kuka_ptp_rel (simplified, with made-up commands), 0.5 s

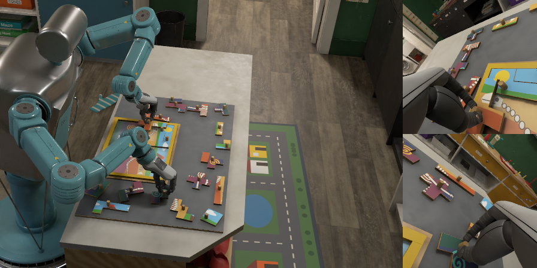R joints 103 53 -90 120 47 -84 86, 585 -235 36, 0 0 -100, 96 -27 0, 3, tips 15 34 125, 16 60 126, 6 43 74. L joints 133 18 -117 129 82 -96 162, 462 137 47, 1 -1 -100, -58 -81 0, 1, tips 15 -34 124, 16 -57 125, 6 -44 69. Torso joints 97. Base. Camera 766 -1509 1271, -5 79 -61, 99 10 6

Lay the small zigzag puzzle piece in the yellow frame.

R: PTP_REL {A1 -0.14, A2 -0.07, A3 -0.06, A4 -0.03, A5 -0.17, A6 0.06, A7 0.10}
R: GRIP(0.2)
R: SET_thumb({thumb_x 0.8, thumb_y 2.8, thumb_z -1.4})
R: SET_index({index_x 0.5, index_y -3.2, index_z -2.0})
R: SET_middle({middle_x 0.0, middle_y 0.0, middle_z -3.1})
L: PTP_REL {A1 -0.84, A2 -0.08, A3 -0.76, A4 -0.10, A5 -1.13, A6 0.31, A7 0.39}
L: GRIP(0.0)
